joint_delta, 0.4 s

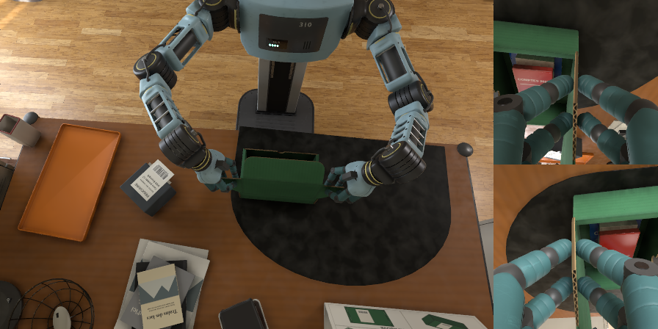R joints 87 35 -64 71 -82 95 45, 576 -147 174, 5 41 -91, -99 12 0, 0, tips 19 -9 132, 19 7 132, -19 8 132, -19 -8 131. L joints 76 26 -43 70 -100 106 44, 577 140 174, 4 -40 -91, 99 11 0, 1, tips 19 8 131, 19 -9 131, -19 -9 131, -19 9 131. Torso joints 584. Base. Camera 817 -61 980, -34 -5 -94, -9 100 -2

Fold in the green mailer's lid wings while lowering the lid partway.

R472566508631502436871499t500511494i500483491m500484491r500515492 L436543538632502465868499t500493496i500511495m500511495r500490496
